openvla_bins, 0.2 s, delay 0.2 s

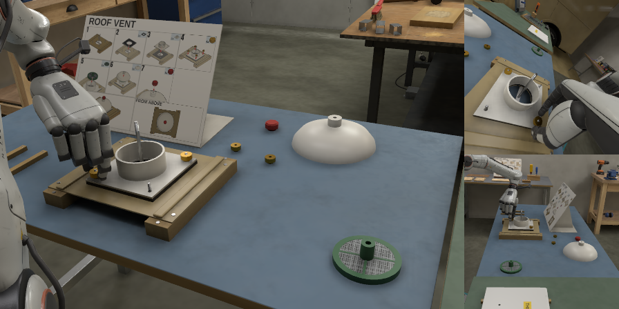R -275 24 949, 4 88 47, 72 30 -63, 14, tips 22 41 177, 22 92 178, 9 61 104, -14 57 93, -31 58 81. Base. Camera 526, -4 -88 -47

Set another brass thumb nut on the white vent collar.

133 99 144 127 113 120 64 128 128 128 128 128 128 128 128 128 128 128 128 129 127 128 128 128 128
